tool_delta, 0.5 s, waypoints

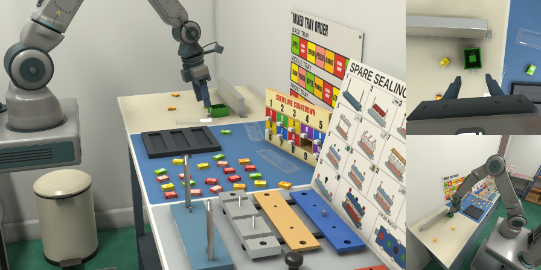R -13 500 1622, 20 98 7, 36 0 -93, 57. Base. Camera 558, -1 36 93, 100 3 0

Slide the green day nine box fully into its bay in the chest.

R499501543500500500468 B500500500
